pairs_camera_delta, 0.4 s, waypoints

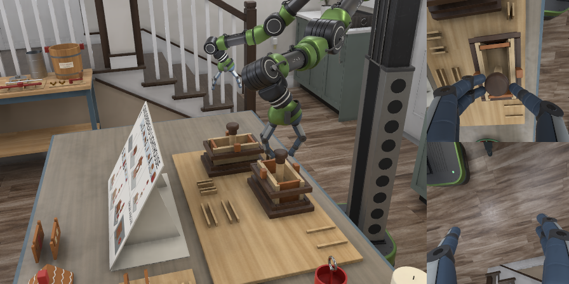R 71 -304 2234, 4 90 44, -100 5 -1, 126, tips 0 -75 146, 12 74 147, -12 74 147. L 190 27 1151, 0 90 44, 100 -1 3, 39, tips 0 28 145, 12 -29 146, -12 -27 146. Base. Camera 699, -4 -90 -44

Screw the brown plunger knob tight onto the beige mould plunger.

R: position x=+0 y=+0 z=+0 | L: position x=-1 y=+0 z=+0 rotation rx=+0.0 ry=-0.4 rz=+0.0 grip=-6 thumb thumb_x=+0 thumb_y=-2 thumb_z=+1 index index_x=+0 index_y=+5 index_z=+0 middle middle_x=+0 middle_y=+2 middle_z=+1 | base forward=+0 left=+0 turn_left=+0.0
